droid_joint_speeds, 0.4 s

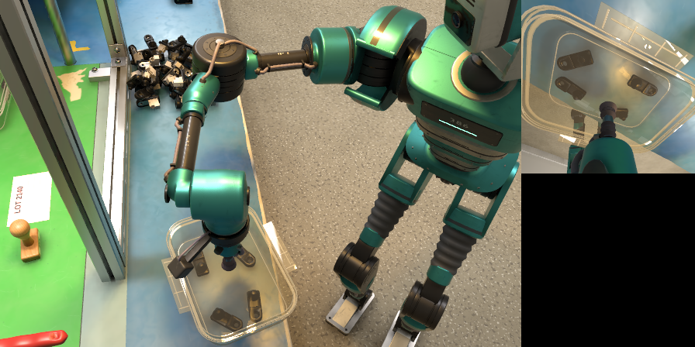R joints 126 45 -98 79 -85 88 27, 512 -202 50, 0 0 -100, 12 -99 0, 0. Torso joints 365. Camera 818 71 744, -54 -38 -75, -58 81 1

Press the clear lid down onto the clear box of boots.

[-0.05, 0.00, -0.01, 0.00, -0.02, -0.05, 0.00, 1.00, 0.000]
